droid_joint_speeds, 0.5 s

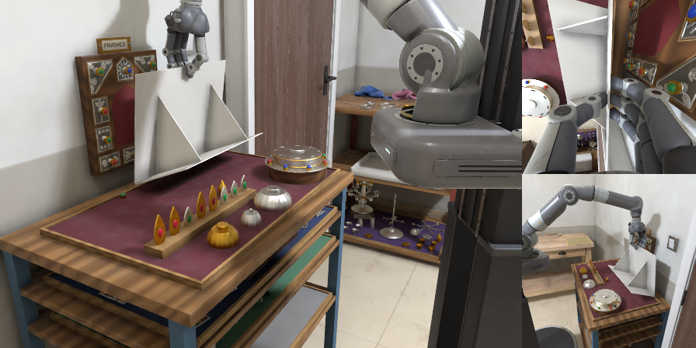R joints 45 43 9 61 -28 80 -32, 618 -462 330, 14 -7 -99, 87 -47 16, 0, tips 0 -12 175, 30 8 178, 0 9 178, -30 10 177. Torso joints 863. Base. Camera 380 871 486, 2 -94 -34, -100 -2 0

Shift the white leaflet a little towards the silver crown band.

[0.07, 0.07, -0.01, -0.01, 0.03, -0.07, -0.05, 1.00, 0.000, 0.000, 0.000, 0.000, 0.000, 0.000, 0.000, 0.000, 0.000, 0.000, 0.000, 0.000, 0.000, 0.000, 0.000, 0.000]
